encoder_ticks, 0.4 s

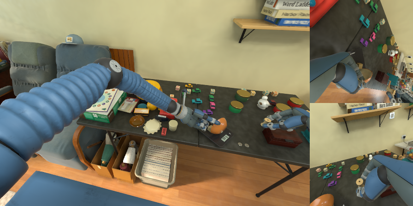R joints 123 29 -19 100 -62 43 76, 718 -500 191, 29 58 -76, 89 -45 0, 11, tips 27 49 197, 29 99 200, 11 73 101, -19 69 90. L joints 88 1 38 64 49 -26 11, 709 -236 132, -22 -97 -3, -50 9 86, 0, tips 27 -63 197, 31 -87 200, 11 -72 101, -19 -69 90. Torso joints 324. Camera 105 13 766, 74 17 -66, 21 -98 -1
3450,2375,1833,3190,1342,2541,2908,11,27,49,197,29,99,200,11,73,101,-19,69,90,3045,2058,2484,2778,2610,1755,2169,0,27,-63,197,31,-87,200,11,-72,101,-19,-69,90,324

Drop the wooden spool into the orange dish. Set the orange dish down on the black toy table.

3451,2374,1833,3193,1345,2541,2906,0,29,70,191,32,78,193,11,73,101,-19,69,90,3117,2075,2524,2899,2599,1912,2086,0,32,-82,191,34,-66,192,11,-71,101,-19,-69,90,324
